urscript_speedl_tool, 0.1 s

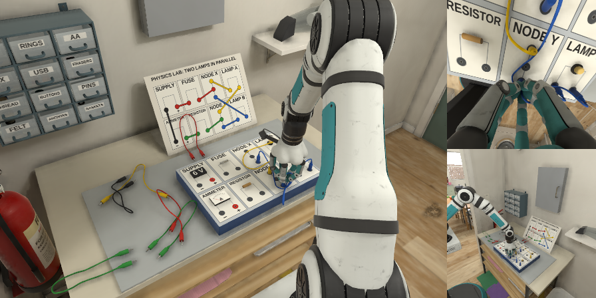R 201 719 744, 0 100 1, 100 0 -9, 1, tips 0 -9 147, 8 -3 146, 5 7 146, -4 7 146, -9 -3 147. Base. Camera 811, 1 63 77, 100 -1 0

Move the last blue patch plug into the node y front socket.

speedl(in_tool([0.000, 0.000, 0.000, 0.00, 0.00, 0.00]), a=5)
rq_move(255)
set_thumb([0.000, -0.098, 0.021])
set_index([0.152, -0.059, 0.058])
set_middle([0.083, 0.111, 0.043])
set_ring([-0.090, 0.144, 0.064])
set_little([-0.118, -0.047, 0.026])
set_base([0.000, 0.000, 0.00])
